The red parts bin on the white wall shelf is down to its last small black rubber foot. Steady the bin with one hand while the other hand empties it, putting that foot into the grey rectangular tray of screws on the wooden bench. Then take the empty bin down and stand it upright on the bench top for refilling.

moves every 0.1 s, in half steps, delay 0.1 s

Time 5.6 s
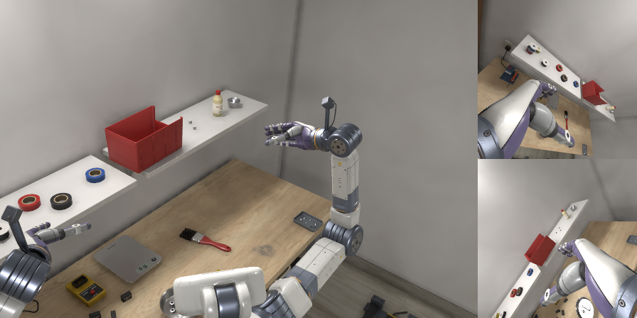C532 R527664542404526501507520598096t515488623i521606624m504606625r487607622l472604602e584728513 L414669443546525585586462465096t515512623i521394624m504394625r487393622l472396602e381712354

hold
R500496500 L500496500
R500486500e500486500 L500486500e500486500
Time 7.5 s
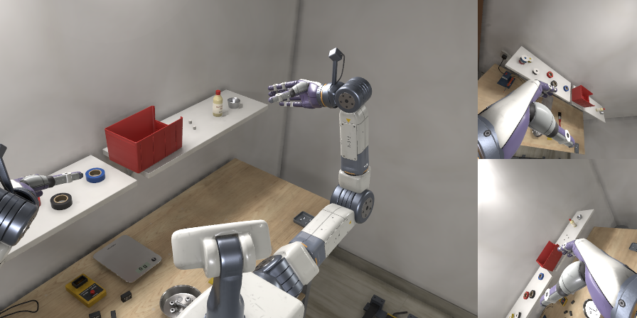C532 R527632542404526501507520598096t515488623i521606624m504606625r487607622l472604602e585696511 L414637443546525585586462465096t515512623i521394624m504394625r487393622l472396602e381681354

R500468500e496470505 L500468500e498466499
R500480500e492482509 L500480500e497474495
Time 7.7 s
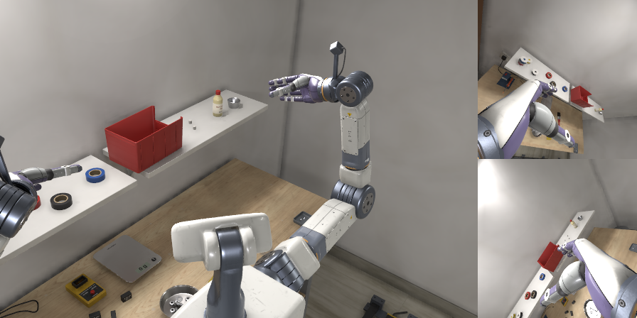C532 R527627542404526501507520598096t515488623i521606624m504606625r487607622l472604602e585692511 L414632443546525585586462465096t515512623i521394624m504394625r487393622l472396602e381677354

R500492500 L500492500
hold
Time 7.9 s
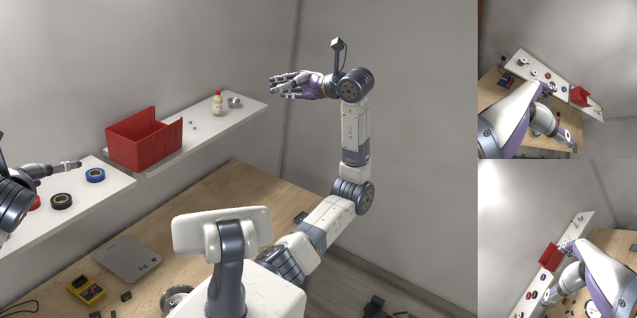C532 R527625542403526501507520598096t515488623i521606624m504606625r487607622l472604602e585690512 L414630443546525585586462465096t515512623i521394624m504394625r487393622l472396602e381674354

hold
hold
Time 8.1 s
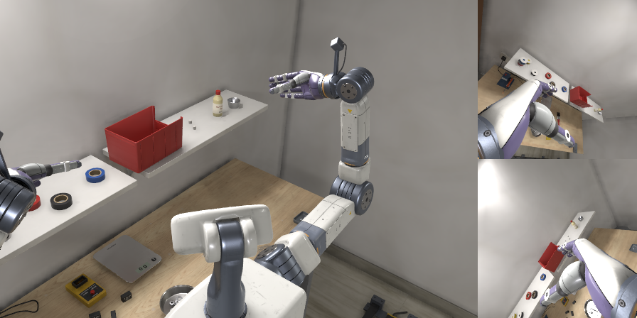C532 R527625542403526501507520598096t515488623i521606624m504606625r487607622l472604602e584690513 L414630443546525585586462465096t515512623i521394624m504394625r487393622l472396602e381674353

hold
B500499500
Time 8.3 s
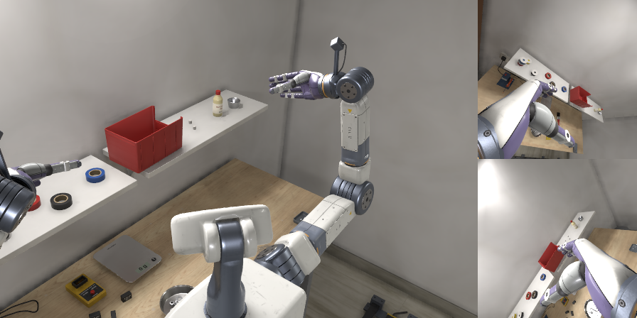C532 R527625542404526501507520598096t515488623i521606624m504606625r487607622l472604602e584690513 L414630443546525585586462465096t515512623i521394624m504394625r487393622l472396602e381674354

B500495502
B500489504
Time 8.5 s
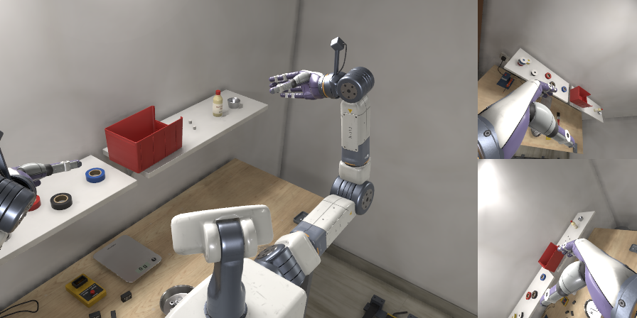C532 R527625542404526501507520598096t515488623i521606624m504606625r487607622l472604602e584690513 L414630443546525585586462465096t515512623i521394624m504394625r487393622l472396602e381674354

B500481506
B500474509
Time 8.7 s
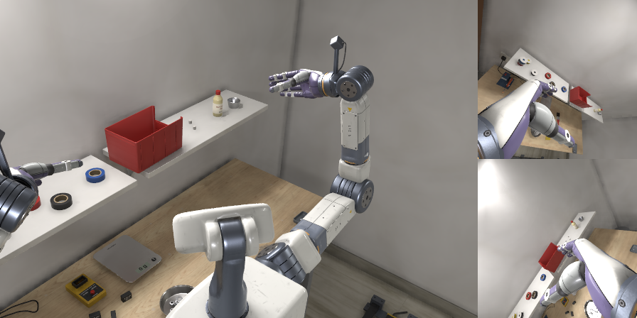C532 R527625543404526501506520598096t515488623i521606624m504606625r487607622l472604602e585690515 L414630444545524586586462466096t515512623i521394624m504394625r487393622l472396602e382674355

B500467512
B499460514
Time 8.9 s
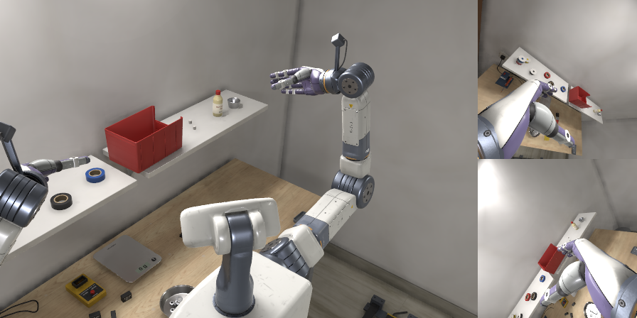C532 R529625549404526499505520598096t515488623i521606624m504606625r487607622l472604602e587690520 L418630448544525587586462467096t515512623i521394624m504394625r487393622l472396602e386674357

B498454515
B498449517
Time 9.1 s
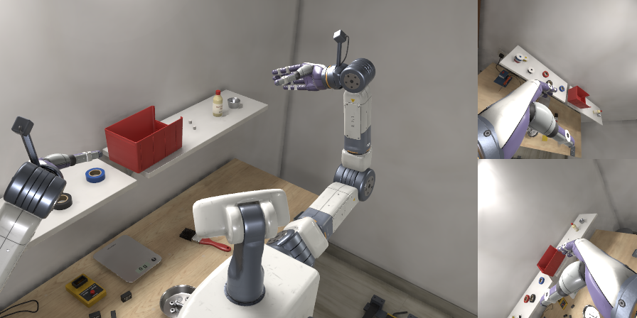C532 R531625557404526497502520598096t515488623i521606624m504606625r487607622l472604602e589690528 L422630453542525587587462469096t515512623i521394624m504394625r487393622l472396602e392674361

B498444519
B496440521
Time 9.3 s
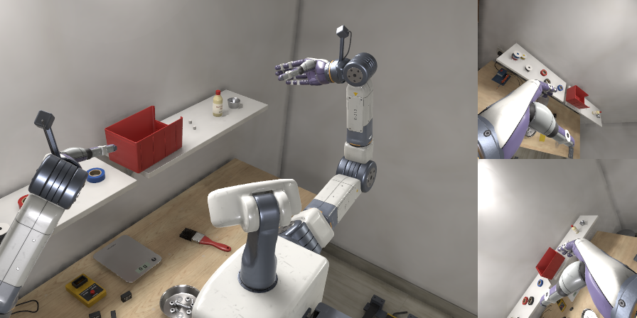C532 R534625566404526494500520598096t515488623i521606624m504606625r487607622l472604602e593690538 L428630459539525589588462471096t515512623i521394624m504394625r487393622l472396602e400674367

B495436522
B494433523
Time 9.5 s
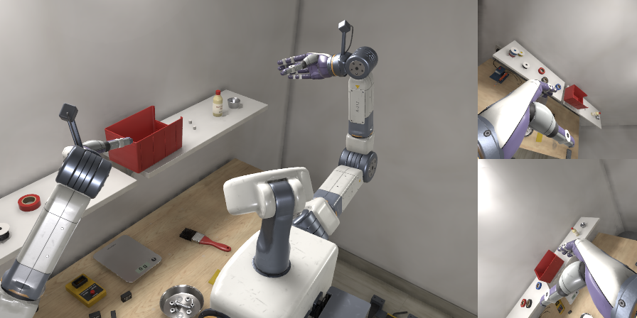C532 R537625577404526491497520598096t515488623i521606624m504606625r487607622l472604602e597690551 L435630467537525590589462474096t515512623i521394624m504394625r487393622l472396602e409674373

B492431523
B491430524
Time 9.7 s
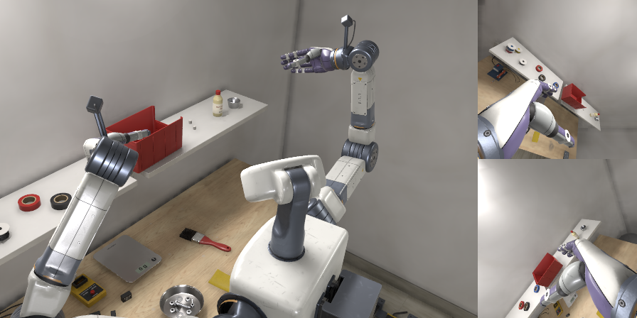C532 R541625589404526488493520598096t515488623i521606624m504606625r487607622l472604602e601690565 L443630476533525591590462477096t515512623i521394624m504394625r487393622l472396602e420674381

B489429524
B488430524
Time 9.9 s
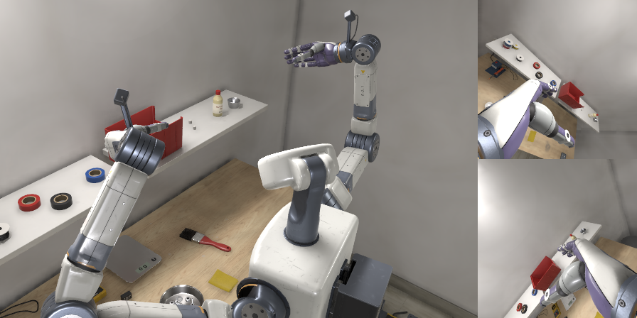C532 R545625601405526484489520597096t515488623i521606624m504606625r487607622l472604602e606690579 L451630484530525592591462481096t515512623i521394624m504394625r487393622l472396602e432674389

B487430524
B486433524
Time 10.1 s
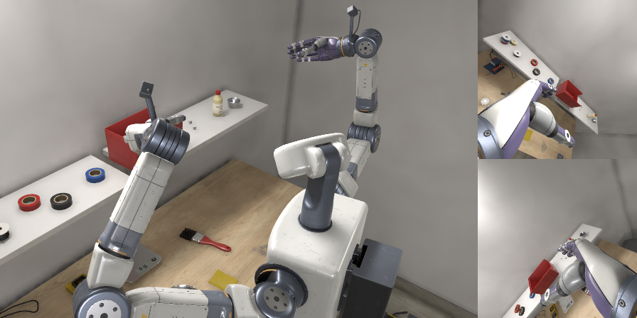C532 R549625613405526481486520597096t515488623i521606624m504606625r487607622l472604602e611690594 L460630493527525593591462484096t515512623i521394624m504394625r487393622l472396602e443674397

B486435523
B485438522
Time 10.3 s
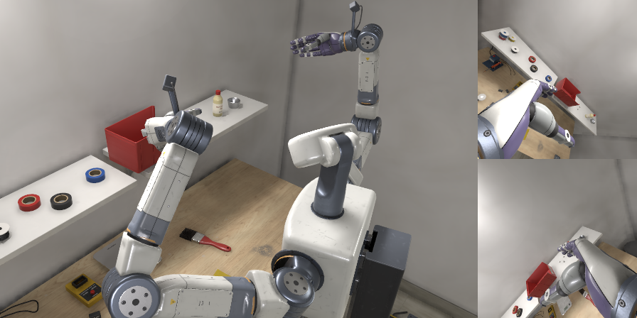C532 R553625625406526477482520596096t515488623i521606624m504606625r487607622l472604602e615690607 L468630501523525594592462487096t515512623i521394624m504394625r487393622l472396602e455674404

B484442520
B485446519
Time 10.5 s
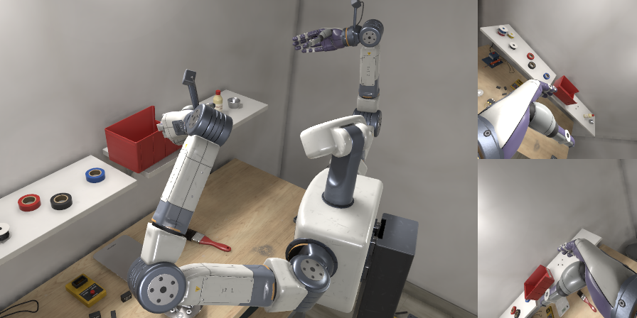C532 R557625635407526474479520596096t515488623i521606624m504606625r487607622l472604602e619690620 L475630509520525595592462491096t515512623i521394624m504394625r487393622l472396602e466674412

B486452517
B487457515
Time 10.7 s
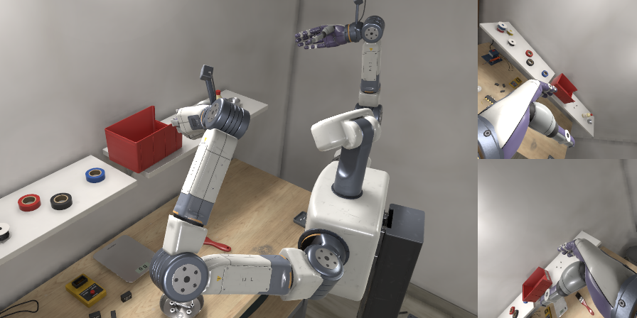C532 R560625644408526472476520595096t515488623i521606624m504606625r487607622l472604602e623690631 L482630516517525595592462493096t515512623i521394624m504394625r487393622l472396602e476674418

B488463513
B489469512
